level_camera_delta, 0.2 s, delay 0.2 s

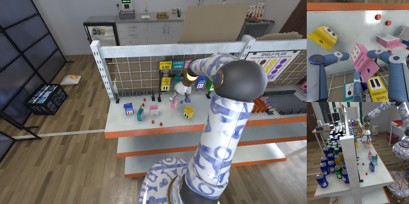R 146 556 532, -21 97 9, -86 -23 45, 52, tips 0 -31 139, 32 15 140, -31 15 140. Base. Camera 682, 0 73 68, 100 0 0

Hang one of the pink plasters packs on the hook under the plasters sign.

R568463506504575499486t500499501i493499498m507499498 B500500500
